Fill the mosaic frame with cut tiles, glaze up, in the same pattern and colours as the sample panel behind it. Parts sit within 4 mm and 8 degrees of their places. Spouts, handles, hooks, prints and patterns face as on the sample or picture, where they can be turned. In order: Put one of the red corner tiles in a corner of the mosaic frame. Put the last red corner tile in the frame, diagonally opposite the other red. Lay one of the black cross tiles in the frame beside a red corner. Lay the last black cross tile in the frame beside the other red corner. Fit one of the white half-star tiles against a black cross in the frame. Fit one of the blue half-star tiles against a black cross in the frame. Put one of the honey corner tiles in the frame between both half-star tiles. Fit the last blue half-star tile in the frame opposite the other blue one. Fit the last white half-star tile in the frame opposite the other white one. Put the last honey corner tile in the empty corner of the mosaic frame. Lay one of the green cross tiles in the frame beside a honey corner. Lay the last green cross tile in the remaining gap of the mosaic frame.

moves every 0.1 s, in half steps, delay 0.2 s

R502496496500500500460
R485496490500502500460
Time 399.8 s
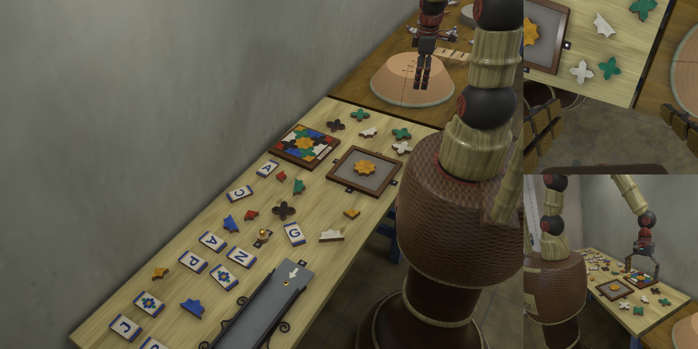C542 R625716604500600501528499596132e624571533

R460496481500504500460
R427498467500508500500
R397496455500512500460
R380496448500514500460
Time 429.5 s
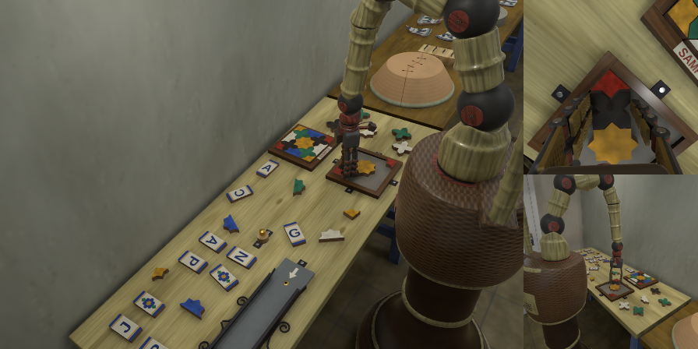C542 R554772554500600500486500599060e571602534

hold
R503490499
R503476499
R501458510500498500500
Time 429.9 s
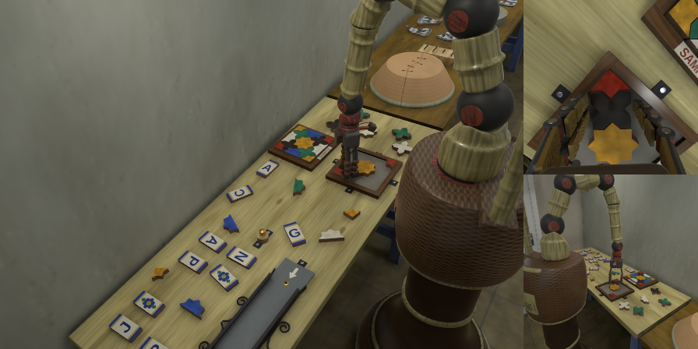C542 R554772554500600500485500599066e571602534

R500442530500496500500
R500444559500494500511
R500456589500494500500
R499476611500492500500
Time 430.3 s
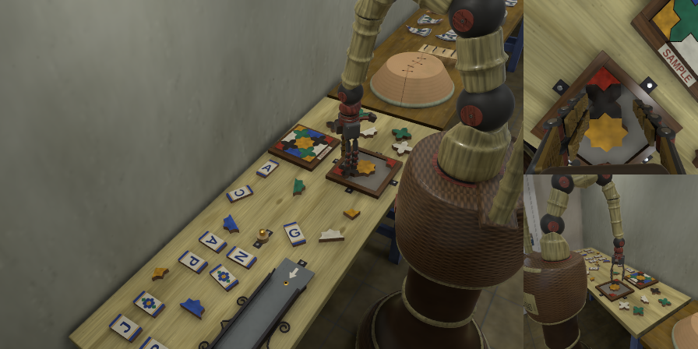C542 R554763558500600500483500599066e575596532

R500488621500492500500
R500496621500492500500
R501498619500492500500
R501498619503492499500
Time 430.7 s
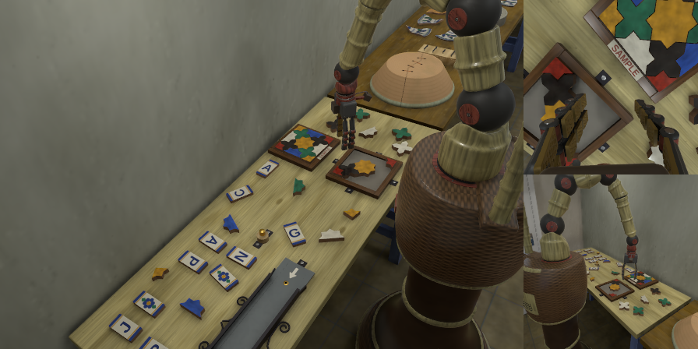C542 R554759582500600499478501598075e580596540

R501496619503492499500
R500500616502492501500
R500512616502492501500
R502526601503492499500
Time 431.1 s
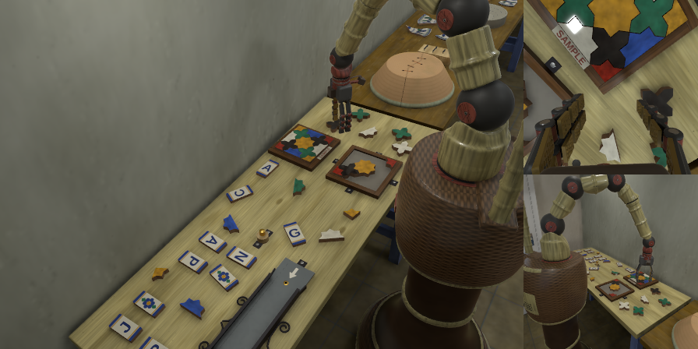C542 R554759609500600499472501596077e582604552

R500536575504494500500
R499536543504496502500
R500524516
R502510501
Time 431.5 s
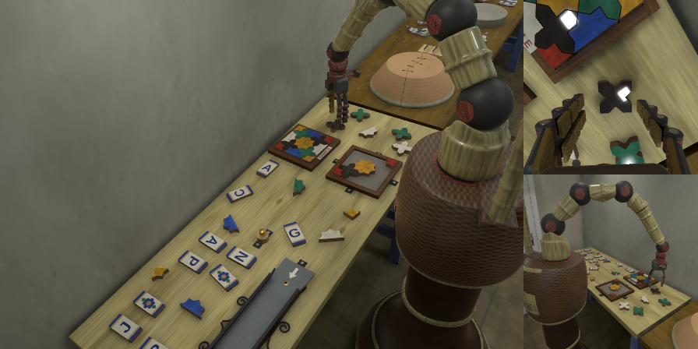C542 R554765629500600499467501594077e583617563

R502502496
hold
hold
R504508497
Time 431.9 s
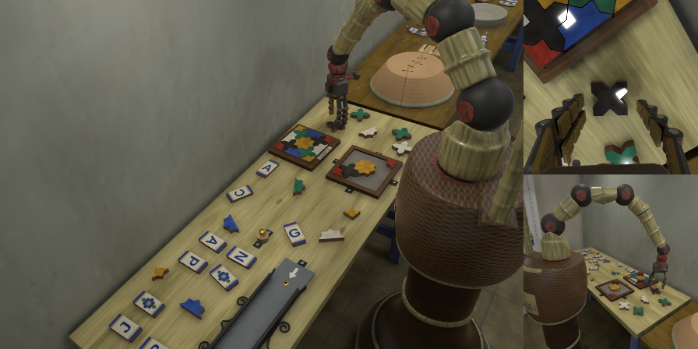C542 R554768630500600500466500594077e583621565

R506518497
R507524495
R504520497
R502512496
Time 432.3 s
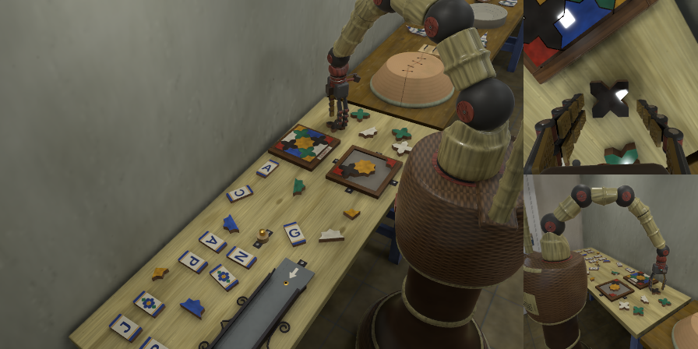C542 R555771630500600500466500594077e583623566

R501504498501500498477
hold
hold
hold
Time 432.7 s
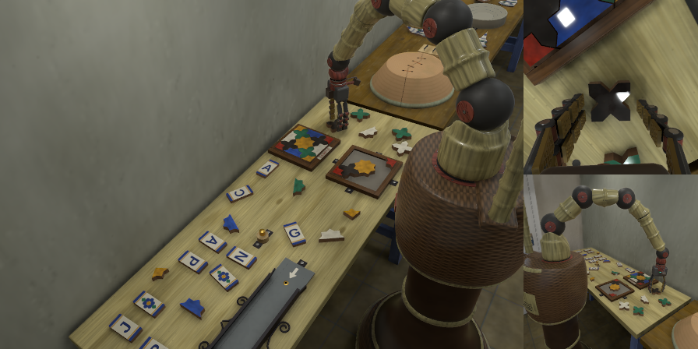C542 R555774630501600500466501594077e583626567

hold
hold
hold
hold
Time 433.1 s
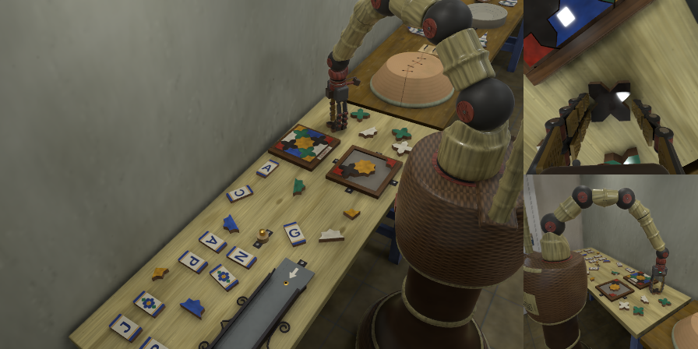C542 R555774630501600500466500594059e582626567

hold
R501496498501500503494
R501494498
R502482496500500500500
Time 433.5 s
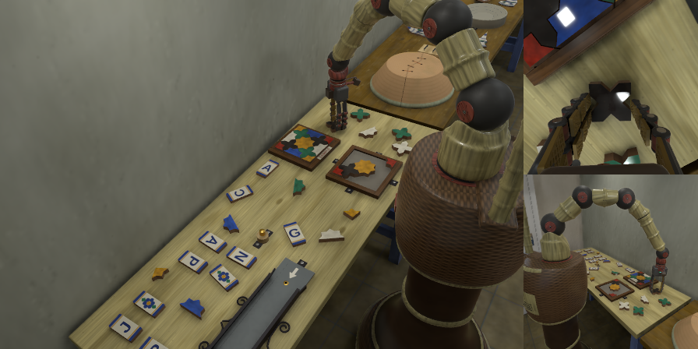C542 R555774630501600500466500594058e582626567

R503466495
R506442485500502500500
R514426466500504500500
R530428437500506500500
